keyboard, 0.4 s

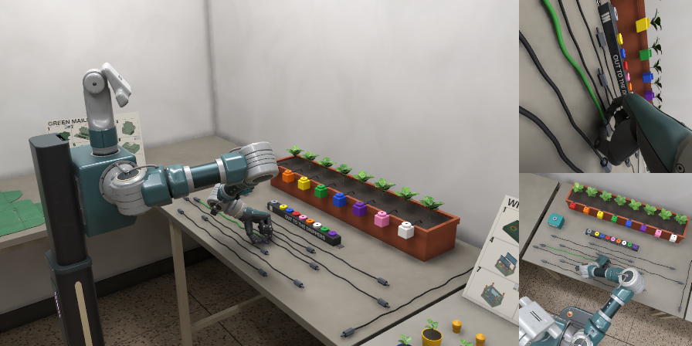R -10 832 1540, 37 83 -42, 76 -1 65, 3, tips 22 33 106, 21 58 107, 6 45 63, -10 43 56, -22 42 51. Base. Camera 836, -1 35 94, 100 4 0

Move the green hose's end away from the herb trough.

> d1 f1 thumb -1 -13 6 index 0 11 6
